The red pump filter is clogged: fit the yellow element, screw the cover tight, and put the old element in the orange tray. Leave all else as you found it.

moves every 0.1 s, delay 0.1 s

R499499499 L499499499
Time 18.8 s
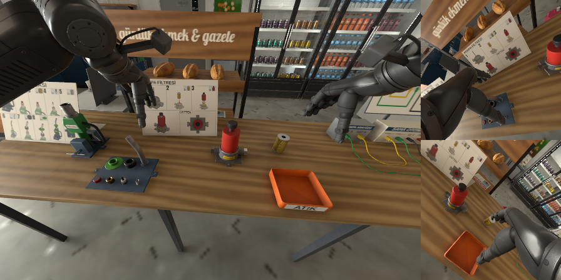C540 R572549325500600500489500599096t515488623i521606624m504606625r487607622l472604602e628543263 L456549337500600500511500401096t515512623i521394624m504394625r487393622l472396602e396532276

B503497495
B512490481
B523481463
B533472447
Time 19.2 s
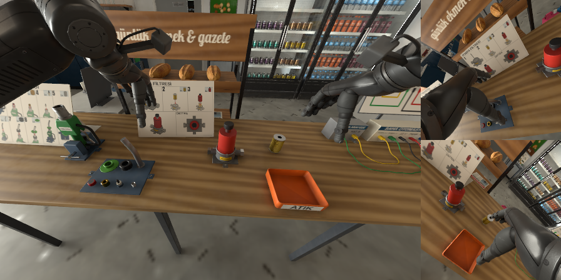C540 R572548325501600500489500599096t515488623i521606624m504606625r487607622l472604602e628544265 L457549337501600500511500401096t515512623i521394624m504394625r487393622l472396602e396532275

B538466437
B540464434
B537467438
B531472448
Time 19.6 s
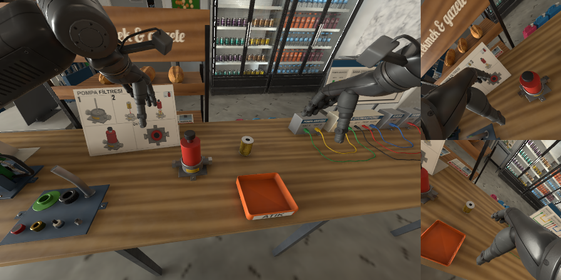C540 R572549325500600499489501599096t515488623i521606624m504606625r487607622l472604602e625543262 L456549337500600499511499401096t515512623i521394624m504394625r487393622l472396602e393532270

B522481463
B511491483
hold
hold
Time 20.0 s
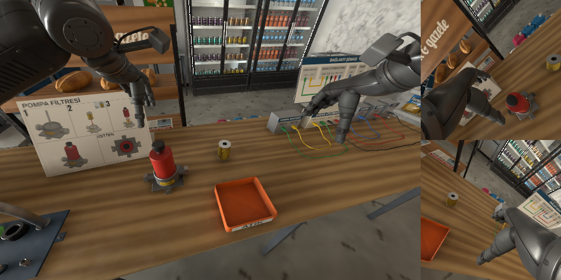C540 R571549324500600500489500599096t515488623i521606624m504606625r487607622l472604602e627543262 L456549336500600500511500401096t515512623i521394624m504394625r487393622l472396602e394532274

hold
hold
R503501502
hold
